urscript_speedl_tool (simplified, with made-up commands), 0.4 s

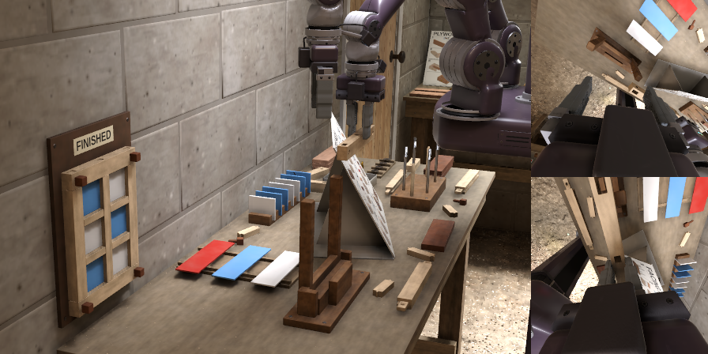R 206 395 1748, 1 100 1, -93 1 38, 21. L 111 310 1589, 0 100 0, -3 0 100, 94. Base. Camera 710, 0 27 96, 100 -1 0

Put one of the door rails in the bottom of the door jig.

right: speedl(in_tool([0.003, 0.000, 0.000, 0.00, 0.00, 0.00]), a=5)
right: rq_move(219)
left: speedl(in_tool([0.001, -0.001, 0.001, 0.00, 0.00, 0.00]), a=5)
left: rq_move(0)
set_base([-0.052, 0.235, 0.012])
